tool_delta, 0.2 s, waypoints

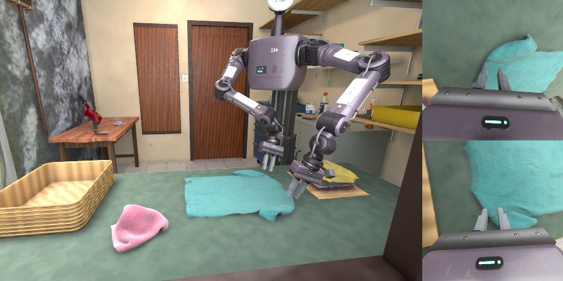R 273 403 959, -24 85 -48, -95 -31 -6, 22. L 306 402 714, -36 93 5, -93 -35 -15, 22. Base. Camera 453, 0 27 96, 100 0 0

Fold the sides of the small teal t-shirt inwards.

R506513481507498507500 L497511479507501498500 B500500500
